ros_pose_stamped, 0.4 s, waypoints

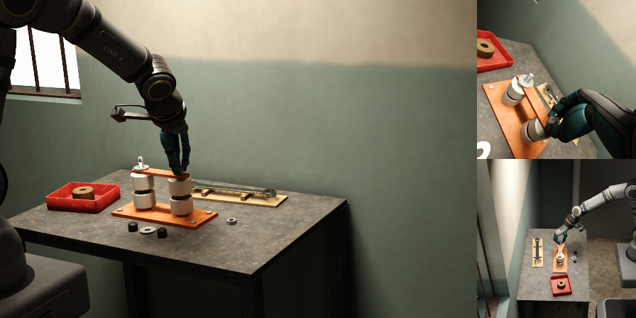R 502 -43 905, -1 -2 -100, 96 27 -1, 10, tips 13 28 104, 20 50 105, 5 52 105. Base. Camera -610 -860 1319, 82 50 -28, 51 -86 -6
pose: {position: {x: 0.5017, y: -0.0433, z: 0.9054}, orientation: {x: 0.605, y: 0.796, z: -0.009, w: 0.002}}
gripper: {position: 0.0101}
thumb: {thumb_x: 0.0130, thumb_y: 0.0284, thumb_z: 0.1042}
index: {index_x: 0.0201, index_y: 0.0503, index_z: 0.1052}
middle: {middle_x: 0.0051, middle_y: 0.0520, middle_z: 0.1049}
base: {forward: 0.0000, left: 0.0000, turn_left: 0.000}

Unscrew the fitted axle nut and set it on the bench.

pose: {position: {x: 0.5036, y: -0.0442, z: 0.9060}, orientation: {x: 0.146, y: 0.989, z: 0.000, w: 0.003}}
gripper: {position: 0.0000}
thumb: {thumb_x: 0.0122, thumb_y: 0.0407, thumb_z: 0.1001}
index: {index_x: 0.0185, index_y: 0.0436, index_z: 0.1028}
middle: {middle_x: 0.0050, middle_y: 0.0466, middle_z: 0.1030}
